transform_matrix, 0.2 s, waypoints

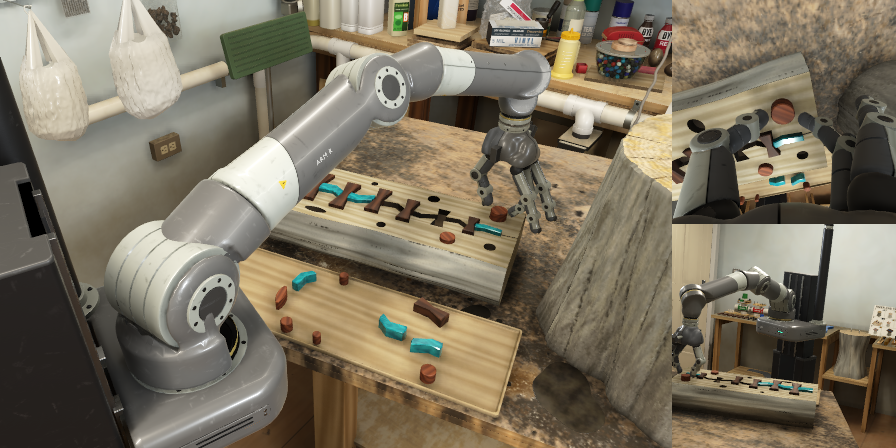R 801 166 153, 1 -3 -100, 23 -97 3, 40, tips 0 -33 176, 30 100 174, 0 30 178, -30 99 175. Base. Camera -34 -510 794, 43 70 -57, 85 -52 0
matrix: 0.974 0.226 0.012 0.801 0.226 -0.974 -0.033 0.166 0.004 0.034 -0.999 0.153; gripper: 0.040; thumb: 0.000 -0.033 0.176; index: 0.030 0.100 0.174; middle: 0.000 0.030 0.178; ring: -0.030 0.099 0.175
base: 0.000 0.000 0.000

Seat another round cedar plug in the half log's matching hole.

matrix: 0.974 0.225 0.029 0.806 0.226 -0.968 -0.105 0.146 0.005 0.109 -0.994 0.165; gripper: 0.042; index: 0.030 0.115 0.165; middle: 0.000 0.031 0.178; ring: -0.030 0.119 0.162
